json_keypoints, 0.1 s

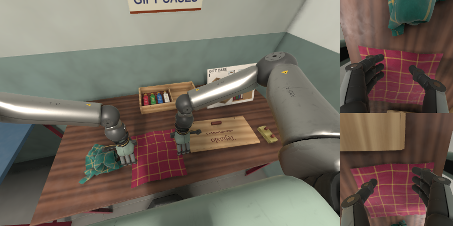R 415 -137 895, -2 1 -100, -100 0 2, 80, tips 0 -54 145, 23 43 147, 0 44 146, -23 44 146. L 413 133 896, -2 0 -100, 100 0 -2, 56, tips 0 38 145, 23 -36 146, 0 -36 146, -23 -36 146. Base. Head -12 50. Camera 131 -16 1533, 63 -13 -77, -21 -98 0
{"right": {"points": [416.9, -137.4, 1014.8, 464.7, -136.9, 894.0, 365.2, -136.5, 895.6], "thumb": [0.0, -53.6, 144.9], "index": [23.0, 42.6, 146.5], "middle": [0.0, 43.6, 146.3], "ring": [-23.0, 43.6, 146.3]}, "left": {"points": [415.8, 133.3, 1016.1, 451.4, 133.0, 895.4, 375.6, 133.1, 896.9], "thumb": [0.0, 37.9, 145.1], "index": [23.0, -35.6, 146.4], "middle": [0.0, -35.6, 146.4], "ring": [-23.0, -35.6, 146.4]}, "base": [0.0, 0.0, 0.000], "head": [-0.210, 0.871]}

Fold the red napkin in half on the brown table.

{"right": {"points": [417.2, -127.6, 985.9, 457.8, -126.5, 865.3, 373.1, -126.2, 866.5], "thumb": [0.0, -43.6, 144.9], "index": [23.0, 37.6, 146.5], "middle": [0.0, 38.6, 146.3], "ring": [-23.0, 38.6, 146.3]}, "left": {"points": [416.2, 114.0, 984.2, 451.4, 113.8, 863.5, 376.1, 113.7, 865.1], "thumb": [0.0, 38.0, 145.2], "index": [23.0, -35.9, 146.5], "middle": [0.0, -35.9, 146.5], "ring": [-23.0, -35.9, 146.5]}, "base": [0.2, 0.2, 0.000]}
